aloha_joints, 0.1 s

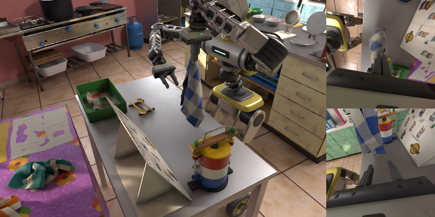R joints 86 75 -97 132 -47 31 -59, 333 -85 189, 9 90 -43, 99 -10 0, 42. L joints 122 32 -77 100 126 -106 -17, 340 88 386, -1 -12 -99, 100 -9 0, 2. Torso joints 426. Base. Camera 920 800 757, -43 -71 -56, -84 53 -4
[2.122, 0.565, -1.336, 1.740, 2.205, -1.853, -0.289, 0.02, 1.498, 1.304, -1.700, 2.307, -0.818, 0.533, -1.032, 0.38, 0.426, 0.000, 0.000, 0.000]

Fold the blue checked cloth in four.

[2.131, 0.560, -1.348, 1.730, 2.203, -1.855, -0.237, 0.00, 1.473, 1.302, -1.691, 2.301, -0.787, 0.521, -1.074, 0.38, 0.426, 0.000, 0.000, 0.000]
